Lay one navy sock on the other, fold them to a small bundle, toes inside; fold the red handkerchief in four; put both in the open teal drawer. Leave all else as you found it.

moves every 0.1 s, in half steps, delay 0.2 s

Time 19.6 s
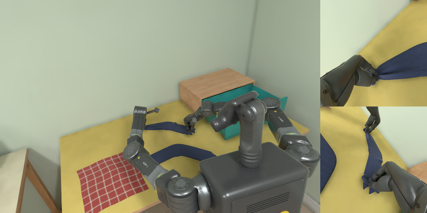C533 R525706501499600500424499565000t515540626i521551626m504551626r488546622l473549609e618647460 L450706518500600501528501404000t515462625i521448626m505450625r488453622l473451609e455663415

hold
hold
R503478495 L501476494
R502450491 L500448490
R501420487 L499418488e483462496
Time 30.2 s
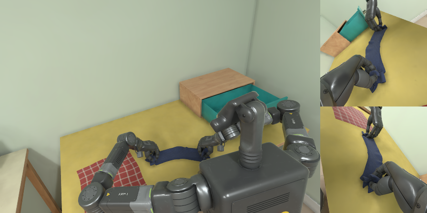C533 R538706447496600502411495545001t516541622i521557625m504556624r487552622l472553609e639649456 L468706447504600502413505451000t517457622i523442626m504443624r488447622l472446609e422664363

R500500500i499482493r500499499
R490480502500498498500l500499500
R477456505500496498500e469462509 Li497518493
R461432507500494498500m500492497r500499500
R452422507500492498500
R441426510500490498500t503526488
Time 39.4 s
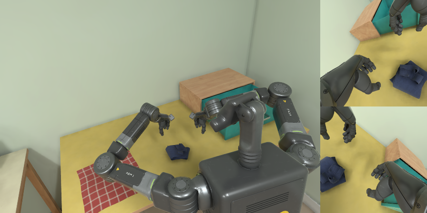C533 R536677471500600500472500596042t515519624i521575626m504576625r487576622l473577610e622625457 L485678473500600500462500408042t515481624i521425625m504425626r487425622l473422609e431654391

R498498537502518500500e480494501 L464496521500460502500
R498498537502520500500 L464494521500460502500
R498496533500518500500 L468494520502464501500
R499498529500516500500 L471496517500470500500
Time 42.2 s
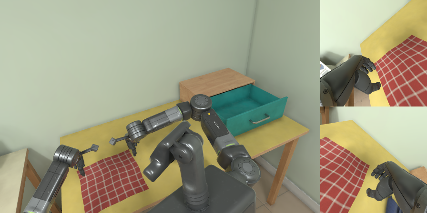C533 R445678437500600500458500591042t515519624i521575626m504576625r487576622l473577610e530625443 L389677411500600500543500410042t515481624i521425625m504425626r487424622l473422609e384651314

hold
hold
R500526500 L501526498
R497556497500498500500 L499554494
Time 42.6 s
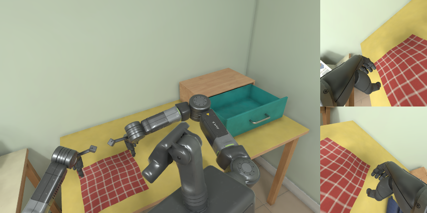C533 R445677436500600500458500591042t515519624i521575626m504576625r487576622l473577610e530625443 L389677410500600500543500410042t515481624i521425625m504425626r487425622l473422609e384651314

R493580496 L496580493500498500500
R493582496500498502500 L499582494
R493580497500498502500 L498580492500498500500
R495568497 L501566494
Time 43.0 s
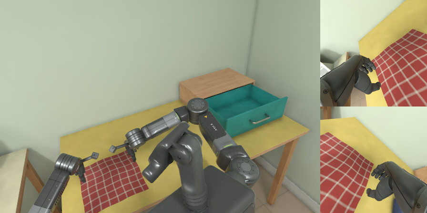C533 R443691436500600500457500590042t515519624i521575626m504576625r487576622l473577610e527632443 L388691409500600500544500410042t515481624i521425625m504425626r487424622l473422609e384658311

R498540499500498500500 L501538496
hold
L502498500
R504498499
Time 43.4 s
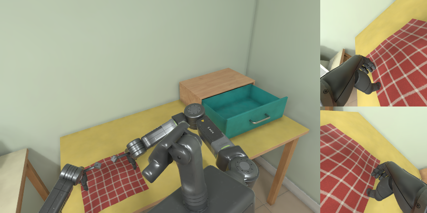C533 R442701436500600500456500590042t515519624i521575626m504576625r487576622l473577610e526637444 L387700409500600500544500410042t515481624i521425625m504425626r487424622l473422609e384662309

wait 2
R502510500 L504510499
R502522500 L503522497500498500500
R504528499 L503530495e501506496
R504526499 L501526496
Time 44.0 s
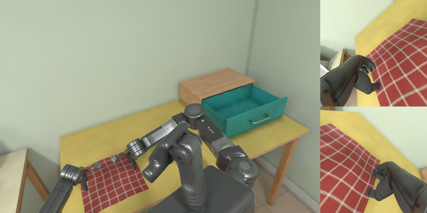C533 R442702436500600500456500590042t515519624i521575626m504576625r487576622l473577610e525638444 L388702409500600500544500410042t515481624i521425625m504425626r487424622l473422609e385663309

R502514500 L503514497
R502506500500498500500
hold
R502502500500500500500t500503500i500497500m500498500r500497500l500499500 L502502500500500500500t500496500i500502500m500503500r500503500l500502500
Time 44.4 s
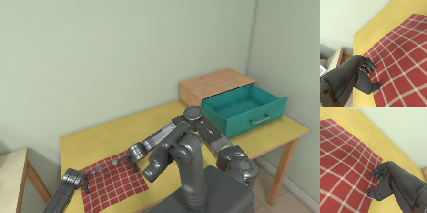C533 R442706436500600500456499590042t515518624i521575626m504575625r487576622l473577610e525640444 L388706408500600501545501411042t515481624i521425625m504425625r487424622l473422609e385663308

Rt500505500i500495500m500495500r500494500l500496500 Lt500494500i500504500m500505500r500505500l500504500
Ri500494500 Li500504500m500505500r500506500l500504500
Rt500504500i500494500m500495500r500494500l500496500 Lt501495500i500504500m500505500r500506500l500504500
Rt500504500i500494500m500496500r500494500l500496500 Lt500495500i500504500m500505500r500506500l500504500
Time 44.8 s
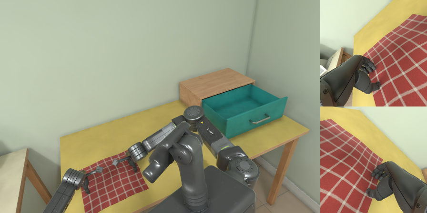C533 R442706436500600500455499589038t515520624i521572626m504573625r487573622l473576610e525640444 L388706408500600501545501411038t514480624i521427625m504428625r487427622l473424609e385663308

Ri500494500m500496500r500494500l500496500 Li500504500m500505500r500506500l500505500
Rt500504500i500494500m500495500r500494500l500495500 Lt500495500i500504500m500505500r500506500l500505500
Rt500504500i500494499m500496500r500494500l500495500 Lt500495500i500504500m500505500r500506500l500505500
Rt500504500i500494499m500496500r500494500l500494500 Lt501494500i500504500m500505500r500506500l500505500
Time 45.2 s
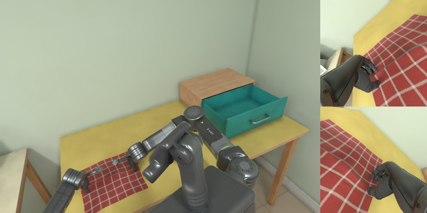C533 R442706436499600501455499589027t515524624i521565626m504567625r487564622l472570610e525640444 L388706408500600501545500411027t515475625i521433625m504435625r487436622l473430609e385663308

Rt500505500i500494500m500496501r500494500l500494500 Lt501494500i500504500m500505500r500506500l500505500
Rt500505500m500496500r500494500l500494500 Lt500494500i500504500m500505500r500506500l500505500
Rt500505500i500495500m500495500r500494500l500494500 Lt500494500i500504500m500505500r500506500l500505500
Rt500505500i500494500m500495500r500494499l500494500 Lt500493499i500505500m500505500r500506500l500505500
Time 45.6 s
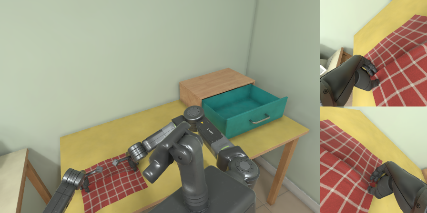C533 R442706435499600500455499589017t515528624i521558626m504561625r487557622l472562610e525640444 L388706408500600501545500411016t515470625i521438625m504441625r487443622l473437609e385663308

Rt500505500i500494500m500495500r500494499l500494500 Lt500492499i500505500m500505500r500506499l500505500
Rt500505500i500494499m500495500r500495500l500494500 Lt500493499i500505500m500505500r500505499l500505500
Rt500506500i500494498m500495500l500494500 Lt500494500i500505500m500505500l500505500
Rt500506500m500495500l501495499 Lt500494500i500505500m500505500l500506500
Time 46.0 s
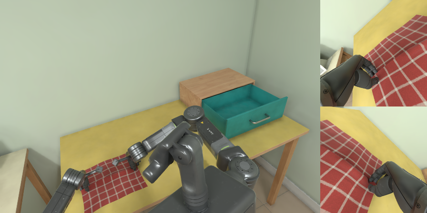C533 R442706436499600500455499590006t515533624i521552626m504555625r487549621l472555610e525640444 L388706408500600501545501411004t515464625i521443625m504447625r487451622l472443609e385663308

Rt500506500m500495500 Lt500493500i500506500m500505500l500506500
Rt500505499i500499500 Li500506499
Rt501508498i499498500m500498499 Lt500494498i500504499m500502499
Rt501513496i499495498m500497498 Lt501488496i499506498m500504498
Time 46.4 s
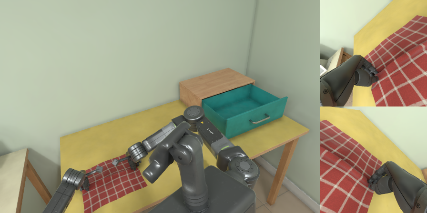C533 R442706435499600500455499589000t515536625i522548625m504550626r487547622l473549609e525640444 L388706408500600501545501411000t515462626i522447626m504451626r487453621l472450610e385663308

Rt501515495i499493497 Lt501483495i499508497m500505497
Lt501482495i499509497
hold
Ri499495498
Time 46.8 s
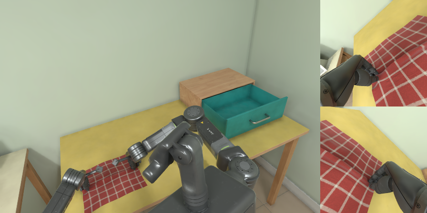C533 R442706435499600500455499589000t515539625i521547625m504550626r487547622l473549609e525640444 L388706408500600501545501411000t515462626i522448626m503451626r487453621l472451609e385663308

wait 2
R504502499
R504494499t501509497i499497499m501498499r500502500l499502501
R504486499t501501499i500506501m500505500r500507500l498508501
R502480501t500492500i501512502m500511500r500511500l499513501
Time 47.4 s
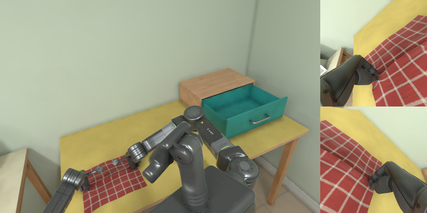C533 R442706435500600500455499589000t515540624i521548625m504550626r487547622l473549609e525640444 L388706408500600501545501411000t515461626i522448626m503451626r487453621l472451609e385663308

R502478501t501499500i500503500m500503500r500505500l501505500
R502484500t501496500i500507499m500505500r500507500l501505499
Rt500492500i500513500m500508500r501508500l501506499
R502496500t500486500i500517500m500511499r501513500l500513500
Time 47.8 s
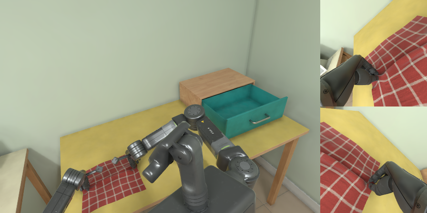C533 R443703436500600501455499589003t515537624i521552626m504557626r487556622l472559609e526638444 L388706408500600501545501411000t515461626i522448626m503451626r487453621l472451609e385663308

Rt500483500i500517500m500512500r500515500l498517500
Rt500487500i500514499m500513500l500513500
Rr500509500l501508500
Ri500505500
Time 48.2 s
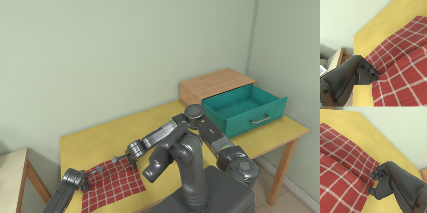C533 R443702436500600500455499589038t515519624i521572625m504572625r488573622l471576609e526638444 L388706408500600501545501411000t515461626i522448626m503451626r487453621l472451609e385663308

hold
hold
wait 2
R507506488
R512512481
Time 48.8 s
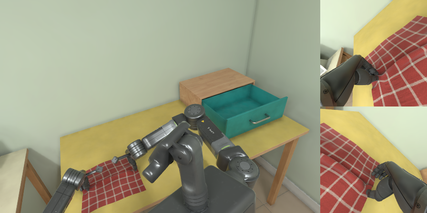C533 R443702436500600500455499589047t515516624i521577625m504577625r488578622l473579609e526638444 L388706408500600501545501411000t515461626i522448626m503451626r487453621l472451609e385663308

R510520483
R504522493
R501516498
hold
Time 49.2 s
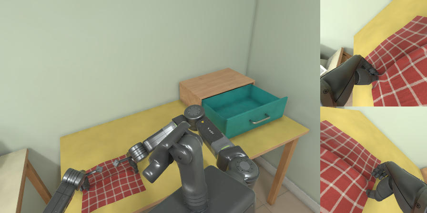C533 R444706433500600501455499590047t515516624i521577625m504577625r488578622l473579609e525640444 L388706408500600501545501411000t515461626i522448626m503451626r487453621l472451609e385663308

hold
Rt501504500i500497500m500497500r500497500l500498500
Rt501506500i500495500m500495500r500495500l500496500
Ri500495500r500495500
Rt500505500i500495500m500495500r500495500l500496500
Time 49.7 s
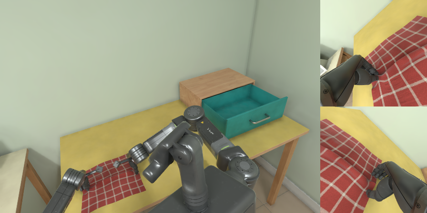C533 R444706433500600500455500590044t515517624i521576625m504576625r488576622l473578609e525640444 L388706408500600501545501411000t515461626i522448626m503451626r487453621l472451609e385663308

Rt500504500i500495500m500495500r500495500l500496500
Rt500504500i500495500m500495500r500495500l500496500
Rt500504500i500495500m500495500r500495500l500496500
Rt500504500i500495500m500495500r500495500l500495500
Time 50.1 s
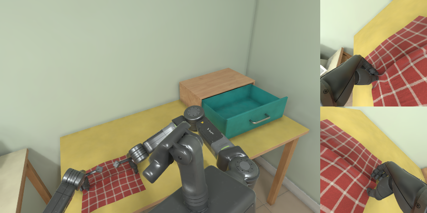C533 R444706433500600500455500589033t515521624i521569625m504569625r488570622l473573609e525640444 L388706408500600501545501411000t515461626i522448626m503451626r487453621l472451609e385663308

Rt500504500i500495500m500495500r500495500l500495500
Rt500505500i500495500m500495500r500495500l500495500
Rt500505500i500495500m500495500r500495500l500495500
Rt500505500i500495500m500495500r500495500l500494500
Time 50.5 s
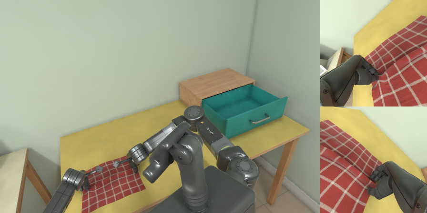C533 R444706433500600500455500590024t515524624i521563625m504563625r488563622l472567609e525640444 L388706408500600501545501411000t515461626i522448626m503451626r487453621l472451609e385663308

Rt501505500i500495500m500495500r500495500l500494500
Rt501506500i500494500m500495500r500494500l500494500
Rt501506500i500494500m500495500r500494500l500494500
Rt500506500i500494500m500495500r500494500l500494500
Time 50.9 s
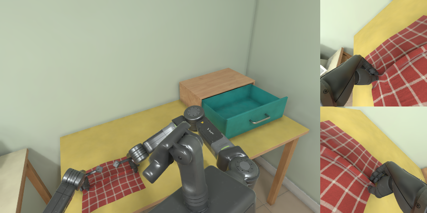C533 R444706433500600500455500590013t515529625i521557626m504557625r488557622l472560610e525640444 L388706408500600501545501411000t515461626i522448626m503451626r487453621l472451609e385663308

Rt500506500i500494499m500495500r500494500l500494500
Rt500506500i500494499m500495500r500495500l500494500
Rt500506500m500495500
Rt500504499i500498499m500498499
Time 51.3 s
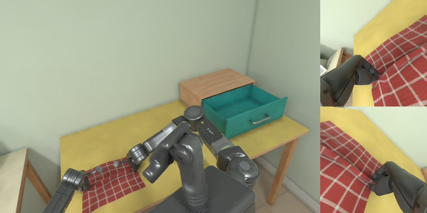C533 R444706433499600500455499590000t515535625i521550626m504551626r488549622l472552610e525640444 L388706408500600501545501411000t515461626i522448626m503451626r487453621l472451609e385663308

Rt501510497i499495498m501497498
Rt501515495i499492497m501495498
Rt501516495
hold
Rm500496498
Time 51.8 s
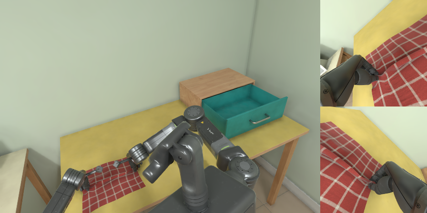C533 R444706433499600500455499589000t515536625i521549625m504548626r488547622l472549610e525640444 L388706408500600501545501411000t515461626i522448626m503451626r487453621l472451609e385663308

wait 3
R504478499 L500476500
R504448499 L500446500
R502414500 L502414500
R504400499 L503400497
R504394499 L503394497
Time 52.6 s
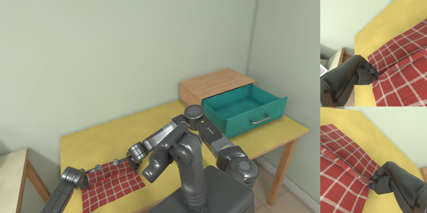C533 R444700433500600500455500589000t515536625i521549625m504548626r488547622l472549610e526635444 L387700408500600501545501411000t515461626i522448626m503451626r487453621l472451609e384660309

R502394500 L504392499
R503394495 L505394495e498452517
R509400486 L509400486e497452507
R523424458 L523424458
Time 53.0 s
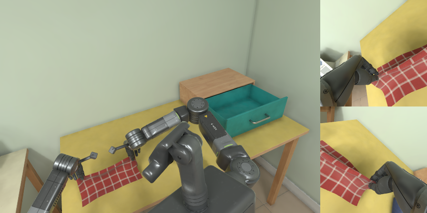C533 R444679433500600501455499590000t515536625i521549625m504548626r488547622l472549610e528625442 L388679408500600501545501411000t515461626i522448626m503451626r487453621l472451609e383652311

R535450430 L536450432
R538476423 L538476425
R531490439 L531490437
R519498467 L519498465
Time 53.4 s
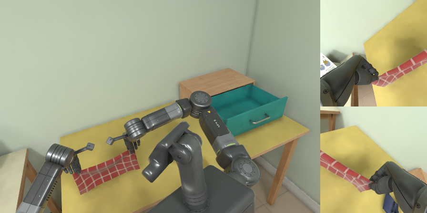C533 R448666425499600500455499589000t515536625i521549625m504548626r488547622l472549610e529618440 L391667401500600501545501411000t515461626i522448626m503451626r487453621l472451609e383647307

R509500488 L509500488
hold
hold
hold
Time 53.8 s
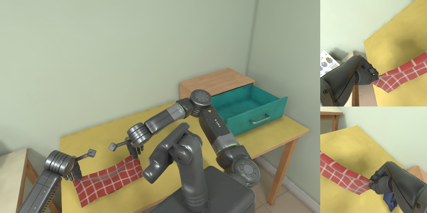C533 R452665417500600501455499590000t515536625i521549625m504548626r488547622l472549610e529617439 L395665392500600501545501411000t515461626i522448626m503451626r487453621l472451609e382647301

hold
hold
hold
R494518518 L494516518
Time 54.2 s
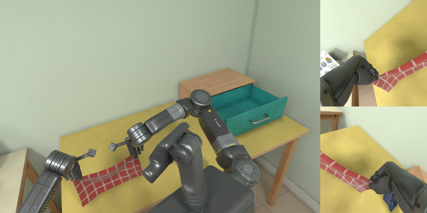C533 R452665417500600500455499589000t515536625i521549625m504548626r488547622l472549610e529616439 L395665392500600501545501411000t515461626i522448626m503451626r487453621l472451609e382647301

R484536539 L484536539
R473546562 L473544562
R466540576 L466540576e506512552
R463538580 L463536580
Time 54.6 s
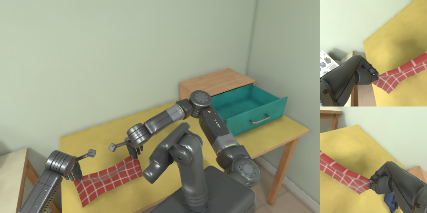C533 R449670422500600500455500589000t515536625i521549625m504548626r488547622l472549610e529621441 L393670397500600500545500411000t515461626i522448626m503451626r487453621l472451609e383650305

R465540580 L465540580
R466546574 L466548576
R467556571 L468556573
R470564565 L470562565
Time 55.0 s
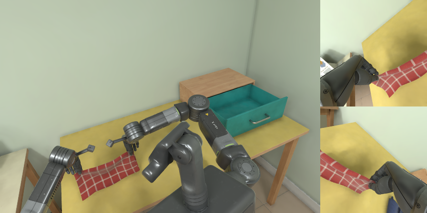C533 R441678438500600500455500590000t515536625i521549625m504548626r488547622l472549610e527627442 L385678413500600500545500411000t515461626i522448626m503451626r487453621l472451609e385652317

R475570559 L472570558
R479570550 L477572551
R481568541 L483570541
R486564530 L486562530e513520528
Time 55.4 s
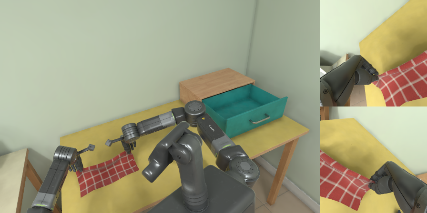C533 R436690449500600500455500590000t515536625i521549625m504548626r488547622l472549610e525634443 L379690424500600500545500411000t515461626i522448626m503451626r487453621l472451609e387657325

R492554520 L490552521
R496532509t501510497i500498499m500502499r499504500l500504500 L496530511t501490497i499502499m501500499r500495501l499495500
Rt500500499i500509502m500510500r500509500l499511500 Lt500502498i499492501m501490500r500487501l499489501
Rt500493499i500515501m500519502r499520502l499518501 Lt500510498i499487499m501485499r500485500l500484500
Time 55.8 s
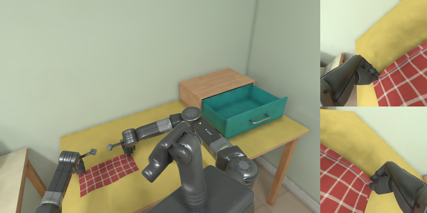C533 R432704456500600500455500589000t515536625i521549625m504548626r488547622l472549610e522642443 L376704432500600500545500411000t515461626i522448626m503451626r487453621l472451609e390662331

R504498499t500491499i499516500m500514500r500513500l500512500 Lt500511498i500486500m500487499l500489500
Rt500492500i500512499r500509499 Lt500510500m500492500r500492500l501495499
Ri500505499l501503499 Lt500504500i500496499l501495500
L502498500l501496500
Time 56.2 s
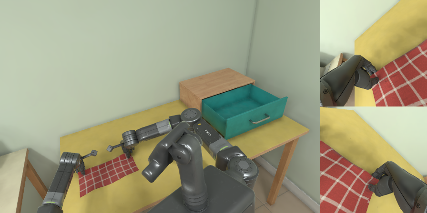C533 R432705457500600500455499589019t515530624i521563626m504564626r487564623l471565610e522642443 L376705432500600501545501411018t515470624i521437626m504437625r487438621l472436610e390662331

hold
hold
Rt500501500
hold
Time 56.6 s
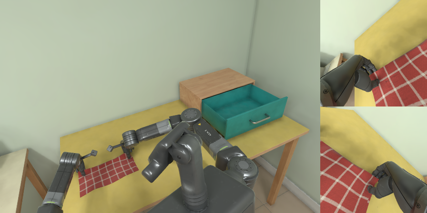C533 R432705457500600500455499589022t515528624i521565625m504565625r487566622l472568609e522642443 L376705432500600501545501411022t515472624i521435625m504435626r487434622l473432610e390662331

hold
R502472500t500494500i500506500m500506500r500505500l500506500 L502478500t500506500i500494500m500494500r500494500l500494500
R502444500t500489500i500511500m500512500r500510500l500511500 L504458499t500511500i500488500m500488500r500490500l500489500
R506416499t500484500i500515500m500514500r500514500l501513500 L506438499500502500500t500515500i500485500m500486499r500489500l500486500
R514412499500502500500t500483500i500517500m500515500r500516500l500517499 L507436496500506500500m500490500r500490500
R533428499500506500500t500482500i500517500m500517500r500518500l500515498 L516448496500518500500
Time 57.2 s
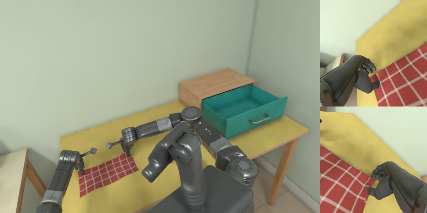C533 R432696457500600501455499590043t515518624i521576625m504576625r487576622l472578609e523638443 L376699432500600500544500410043t515482624i521424625m504424625r487425622l473421610e390659331

R551454498500510500500t500482500i500517500m500519500r500518500l500513497 L526470498500530500500
R563476498500512500500t500483499i500514500m500519500r500518500l500512495 L533488499500538500500
R566488499500514500500t500487498i500510499m500514499r500511500l500511495e545484510 L534496498500540500500
R566494499500514500500i500507499m500507500r500507499 L534500496500540500500
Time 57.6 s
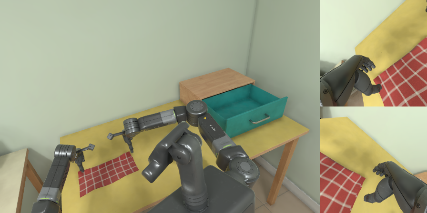C533 R441685457499600501461499592089t515495624i521599626m504599626r487599622l472598606e530632444 L380692432500600501528500404054t515488624i521419625m504419626r487419622l473417610e389657331

R566494499500514500500 L534500496500540500500
R565494497498512500500 L534502494500538500500
R565494497498512499500 L534502496500538500500
R563492498500514498500 L534502496500538500500
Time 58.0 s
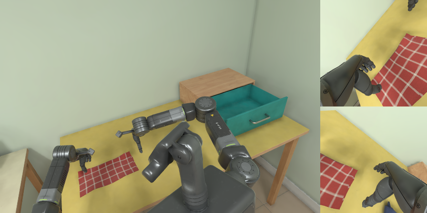C533 R453685457499600501469499595096t515488623i521605624m504606626r487606621l472603603e540630446 L387692431500600500501500400054t515488624i521419625m504419626r487419622l473417610e389659330

R563492498500514498500 L534500496500540500500
R563494498500514500500 L532500495500540500500e505500511
R563494498500512500500 L532500497502538500500
R565494497500512500500 L534500496500538500500
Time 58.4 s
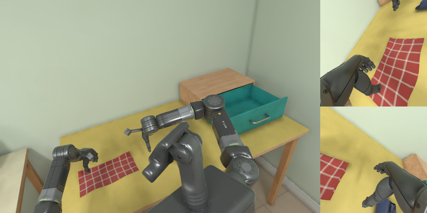C533 R466684456499600500479499598096t515488623i521606624m504606626r487606621l472603603e550629447 L393693430500600500474500403054t515488624i521419625m504419626r487419622l473417610e390660332

R563492498500512500500 L534502496500538500500
R563494498500514498500 L532502497500540500500
R563494498500514498500 L532502497500538500500
R563494498500514500500 L532500495500538500500
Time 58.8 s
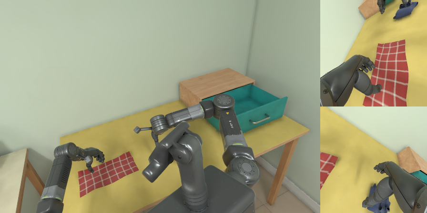C533 R478683456499600501487499599096t515488623i521606624m504606626r487606621l472603603e560629447 L399694430500600501449501414054t515488624i521419625m504419626r487419622l473417610e392661335

R565494497500512500500 L534500494500538500500
R563492498500512500500 L534500494500540500500
R563494498500512498500 L532502497500540500500
R561498496500514498500 L530504495500538500500
